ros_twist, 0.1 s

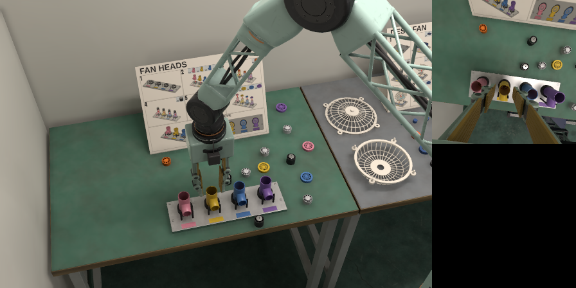R 584 -518 910, 0 0 -100, -100 0 0, 53. Base. Camera 758 382 2144, -14 -64 -75, -98 22 -1

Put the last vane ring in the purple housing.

twist: {linear: {x: 0.006, y: -0.013, z: 0.035}, angular: {x: 0.00, y: 0.00, z: 0.00}}
gripper: {position: 0.053}
cmd_vel: {linear: {x: 0.000, y: 0.000}, angular: {z: 0.00}}
